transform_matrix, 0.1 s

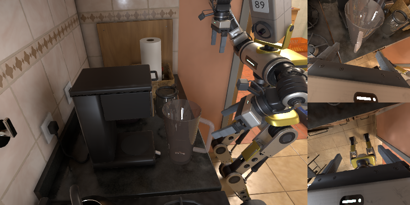R 280 -23 304, 0 0 -100, 0 -100 0, 110. L 405 425 208, 60 -38 -70, -54 -84 0, 110. Camera 631 908 610, -3 -84 -54, -100 7 -4
right matrix: 1.000 0.001 0.001 0.280 0.001 -1.000 0.001 -0.023 0.001 -0.001 -1.000 0.304; gripper: 0.110
left matrix: 0.595 -0.535 0.600 0.405 -0.376 -0.845 -0.381 0.425 0.710 0.001 -0.704 0.208; gripper: 0.110

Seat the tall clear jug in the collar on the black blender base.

right matrix: 1.000 0.000 0.001 0.280 0.000 -1.000 0.002 -0.023 0.001 -0.002 -1.000 0.304
left matrix: 0.598 -0.535 0.597 0.412 -0.381 -0.845 -0.375 0.420 0.705 -0.003 -0.709 0.199; gripper: 0.070
